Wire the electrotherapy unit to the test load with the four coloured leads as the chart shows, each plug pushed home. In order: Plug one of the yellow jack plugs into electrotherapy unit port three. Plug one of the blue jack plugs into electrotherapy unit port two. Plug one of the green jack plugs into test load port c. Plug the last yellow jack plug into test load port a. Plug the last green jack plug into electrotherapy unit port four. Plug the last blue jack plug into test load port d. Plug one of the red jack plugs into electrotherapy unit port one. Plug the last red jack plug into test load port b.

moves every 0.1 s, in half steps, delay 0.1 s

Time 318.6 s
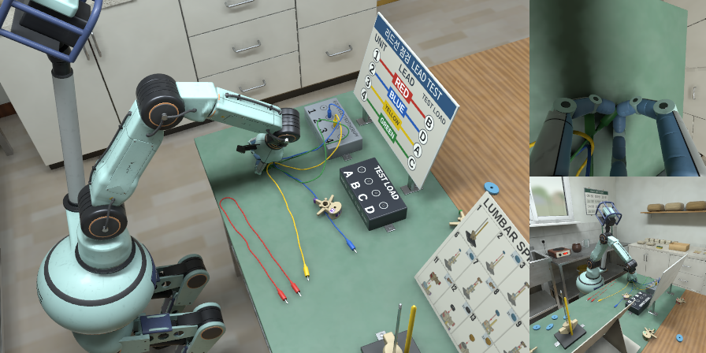C548 R462830561462586535528475593006t500487632i506504631m490508633e416730517

Ri504502506
Ri505502506
Ri506502506
Ri506502506
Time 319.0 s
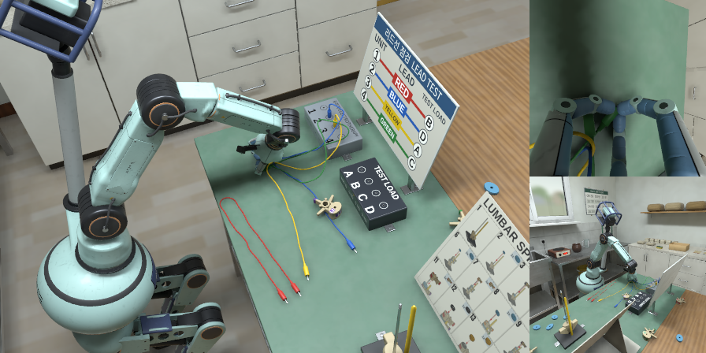C548 R462830561462586535528475593008t500487632i509505635m491508633e416730517

Rt500509493i503501504m511490489
Rt500503497i499500500m504495496
Rt500499500i497499496m499500500
Rt500497500i499500496m497501500
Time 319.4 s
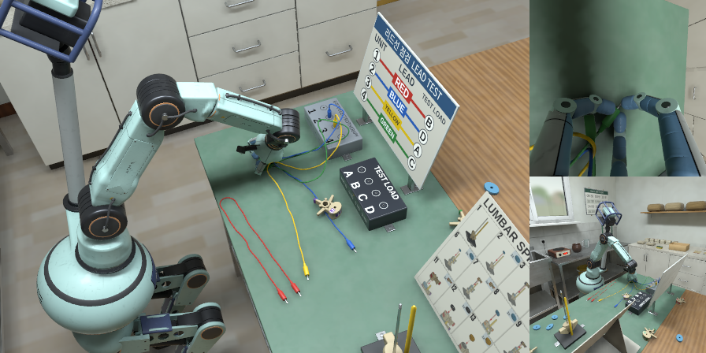C548 R462830561462586535528475593011t500487632i513506638m491509632e416730517

Rt500495500i502501497m495502500
Rt500490501i508505497m491503500
Ri507505498m493502500
Rt500496501i504503499m496500501
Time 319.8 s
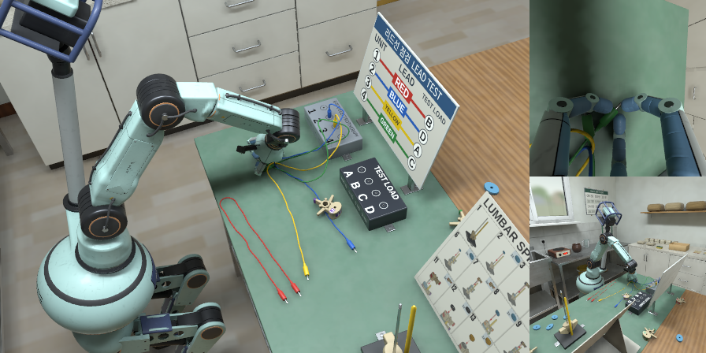C548 R462830561462586535528475593018t500482632i514507634m487510632e416730517

R500502500m499499500
Rt500499501
Ri500500499m499499500
R500500500
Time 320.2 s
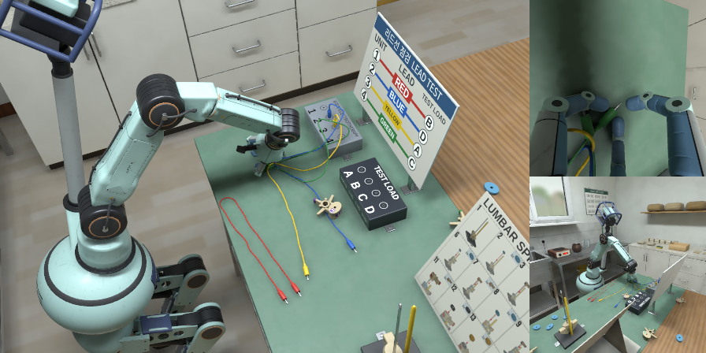C548 R462830561462586535528475593026t500478632i518510633m483511632e416730517

hold
R504498498503498503500t500499501
R507498495506498505500
R508498494506496505500
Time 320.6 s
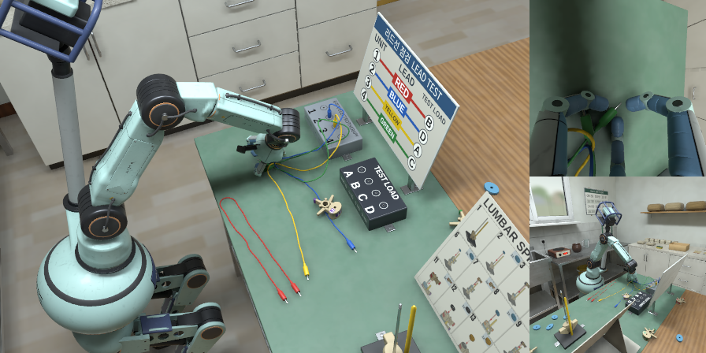C548 R462830561461585535528474593027t500477633i518510632m482510632e417730517

R507498493506496505500t500501499
R504502496504498504500
R503504500
R500504500
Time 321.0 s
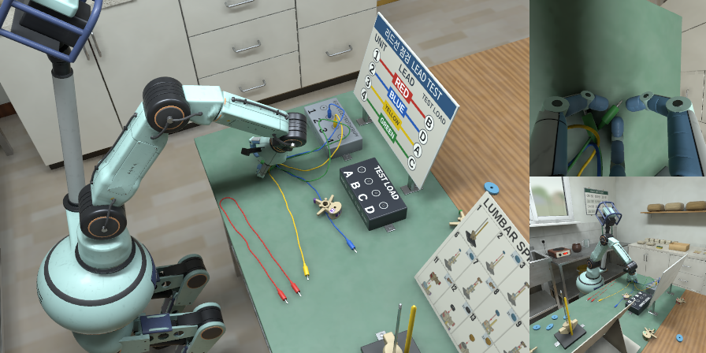C548 R464829560458582538527471592027t500478632i518510632m482510632e419732517

hold
Rt500500501
Rt500499501
hold
Rt500499501
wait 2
R499500501t500499501
